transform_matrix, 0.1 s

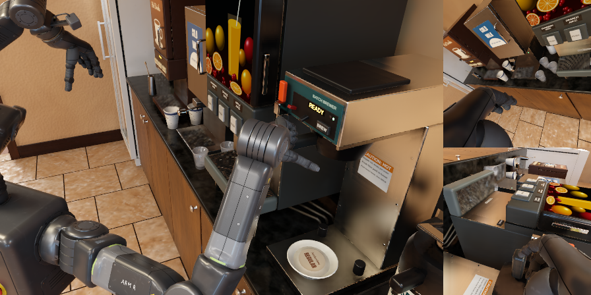R 275 -629 495, 61 -59 -53, 69 72 0, 68, tips 15 -12 123, 16 98 125, 6 43 74, -10 40 66, -22 39 59. L 297 -44 584, 0 0 -100, -100 0 0, 96, tips 15 12 123, 21 -106 124, 4 -106 125, -13 -107 122, -28 -104 102. Camera -403 -717 887, 81 32 -49, 37 -93 0
right matrix: -0.379 0.694 0.613 0.275 0.367 0.720 -0.589 -0.629 -0.850 0.002 -0.527 0.495; gripper: 0.068; thumb: 0.015 -0.012 0.123; index: 0.016 0.098 0.125; middle: 0.006 0.043 0.074; ring: -0.010 0.040 0.066; little: -0.022 0.039 0.059
left matrix: 0.000 -1.000 0.002 0.297 -1.000 0.000 0.000 -0.044 0.000 -0.002 -1.000 0.584; gripper: 0.096; thumb: 0.015 0.012 0.123; index: 0.021 -0.106 0.124; middle: 0.004 -0.106 0.125; ring: -0.013 -0.107 0.122; little: -0.028 -0.104 0.102

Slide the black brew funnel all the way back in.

right matrix: -0.375 0.704 0.603 0.269 0.372 0.710 -0.598 -0.626 -0.849 0.000 -0.528 0.494; gripper: 0.065; thumb: 0.015 -0.013 0.123; index: 0.014 0.091 0.126; little: -0.022 0.040 0.060
left matrix: 0.000 -1.000 0.001 0.298 -1.000 0.000 0.000 -0.045 0.000 -0.001 -1.000 0.583
